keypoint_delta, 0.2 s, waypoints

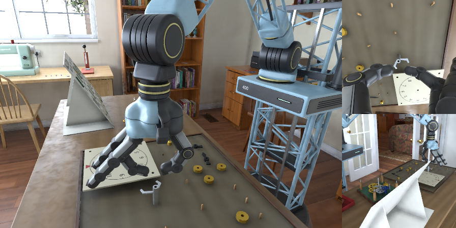R -30 300 395, 0 100 0, -99 -1 -16, 23, tips 0 -24 158, 30 125 157, 0 22 160, -30 125 157. Base. Camera 396, 1 38 93, 100 -2 0

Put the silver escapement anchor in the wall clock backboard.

R499517499505500504497500498t500499500i500500500m500500500r500500500 B500500500
